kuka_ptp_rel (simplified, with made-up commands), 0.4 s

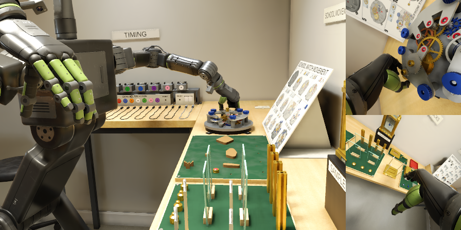R joints -19 79 61 115 87 -97 16, 349 -457 255, 0 0 -100, 100 0 0, 96, tips 15 -12 123, 21 106 124, 4 106 125, -13 107 122, -28 104 102. L joints 101 91 -113 107 48 -63 30, 401 564 35, -19 41 -89, -97 -19 12, 19, tips 14 -23 124, 15 -71 125, 6 -43 73, -10 -40 64, -21 -39 58. Torso joints 429. Base. Camera 683 -835 344, -36 91 -21, 93 35 -5

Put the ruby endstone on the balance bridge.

L: PTP_REL {A1 2.96, A2 -4.79, A3 4.48, A4 -5.90, A5 11.63, A6 -11.23, A7 -11.34}
L: GRIP(18.4)
L: SET_thumb({thumb_x 0.9, thumb_y -0.5, thumb_z 0.0})
L: SET_middle({middle_x 0.1, middle_y 0.5, middle_z 1.1})
L: SET_ring({ring_x 0.1, ring_y -0.1, ring_z 1.5})
